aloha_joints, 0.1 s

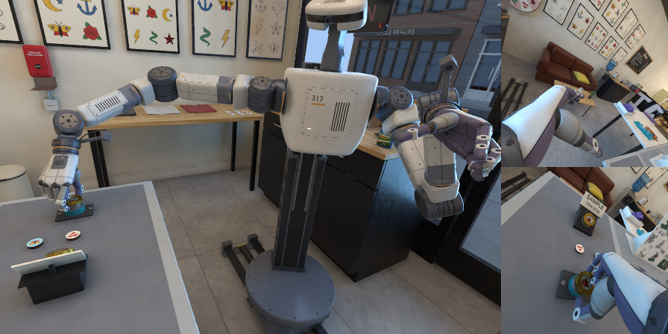R joints 64 96 -88 62 139 -51 -66, 386 -724 32, -1 0 -100, 98 21 -1, 35, tips 15 13 110, 15 81 111, 6 44 74, -10 40 66, -22 39 60. L joints 42 17 -21 132 17 -84 100, 559 68 328, 52 -80 -28, -84 -53 -4, 96, tips 15 12 123, 21 -106 124, 4 -106 125, -13 -107 122, -28 -104 102. Torso joints 678. Base. Camera 969 -234 449, -91 -1 -41, -4 100 7
[0.729, 0.295, -0.367, 2.301, 0.303, -1.474, 1.754, 1.00, 0.015, 0.012, 0.123, 0.021, -0.106, 0.124, 0.004, -0.106, 0.125, -0.013, -0.107, 0.122, -0.028, -0.104, 0.102, 1.126, 1.681, -1.530, 1.088, 2.423, -0.883, -1.149, 0.36, 0.015, 0.013, 0.110, 0.015, 0.081, 0.111, 0.006, 0.044, 0.074, -0.010, 0.040, 0.066, -0.022, 0.039, 0.060, 0.678, 0.000, 0.000, 0.000]

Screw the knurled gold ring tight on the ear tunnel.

[0.729, 0.295, -0.366, 2.301, 0.304, -1.473, 1.753, 1.00, 0.015, 0.012, 0.123, 0.021, -0.106, 0.124, 0.004, -0.106, 0.125, -0.013, -0.107, 0.122, -0.028, -0.104, 0.102, 1.161, 1.525, -1.517, 0.778, 2.486, -1.255, -1.582, 0.36, 0.015, 0.013, 0.110, 0.015, 0.081, 0.111, 0.006, 0.044, 0.073, -0.010, 0.040, 0.065, -0.022, 0.039, 0.060, 0.678, 0.000, 0.000, 0.000]
